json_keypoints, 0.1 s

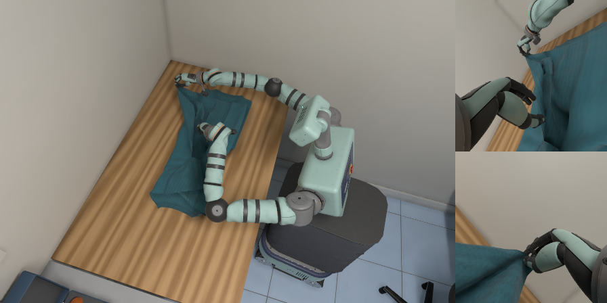R 880 -178 932, 58 10 -81, 78 21 59, 0, tips 14 37 102, 19 47 105, 3 46 104. L 623 50 938, 13 -7 -99, -86 49 -15, 31, tips 13 -18 104, 18 -61 105, 3 -62 105. Base. Camera 250 791 2061, 18 -52 -83, -91 -40 5
{"right": {"points": [810.3, -190.0, 1029.1, 871.8, -180.2, 926.1, 887.5, -175.9, 937.8], "thumb": [13.5, 37.2, 102.1], "index": [19.1, 47.4, 105.0], "middle": [3.3, 45.7, 103.8]}, "left": {"points": [607.0, 59.4, 1056.6, 600.7, 62.8, 934.2, 644.3, 37.9, 941.7], "thumb": [12.5, -17.8, 104.4], "index": [17.5, -60.8, 105.1], "middle": [3.2, -61.5, 105.2]}, "base": [0.0, 0.0, 0.000]}

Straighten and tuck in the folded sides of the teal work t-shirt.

{"right": {"points": [810.4, -190.1, 1029.1, 871.9, -180.2, 926.0, 887.6, -176.0, 937.7], "thumb": [15.1, 50.2, 96.1], "index": [16.5, 36.2, 99.7], "middle": [3.5, 42.7, 102.5]}, "left": {"points": [598.0, 102.8, 1053.2, 591.1, 107.8, 930.9, 631.8, 79.0, 937.7], "thumb": [12.8, -17.0, 104.2], "index": [17.5, -60.9, 105.1], "middle": [3.2, -60.8, 105.2]}, "base": [0.0, 0.0, -0.001]}
